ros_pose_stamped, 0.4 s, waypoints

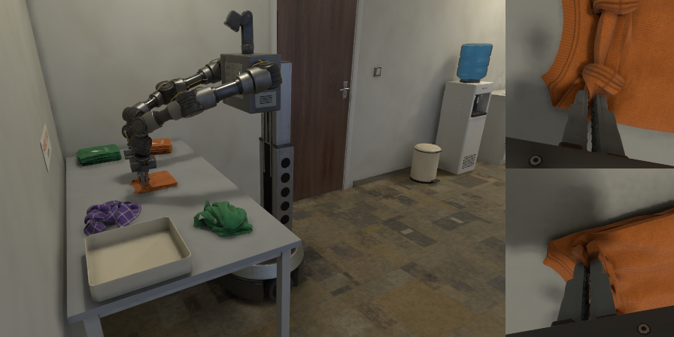R 646 -67 836, -1 26 -97, -100 -1 1, 4. L 644 65 837, 0 -26 -97, -100 -1 0, 6. Base. Camera 840 1627 1454, -41 -84 -36, -89 45 -2
right_pose: {position: {x: 0.6461, y: -0.0671, z: 0.8362}, orientation: {x: -0.704, y: 0.698, z: 0.096, w: 0.090}}
right_gripper: {position: 0.0038}
left_pose: {position: {x: 0.6445, y: 0.0654, z: 0.8372}, orientation: {x: 0.704, y: -0.698, z: 0.093, w: 0.091}}
left_gripper: {position: 0.0062}
base: {forward: 0.0000, left: 0.0000, turn_left: 0.000}

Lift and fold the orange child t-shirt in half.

right_pose: {position: {x: 0.6496, y: -0.0663, z: 0.8210}, orientation: {x: -0.705, y: 0.697, z: 0.095, w: 0.091}}
right_gripper: {position: 0.0000}
left_pose: {position: {x: 0.6468, y: 0.0649, z: 0.8215}, orientation: {x: 0.705, y: -0.697, z: 0.094, w: 0.088}}
left_gripper: {position: 0.0057}
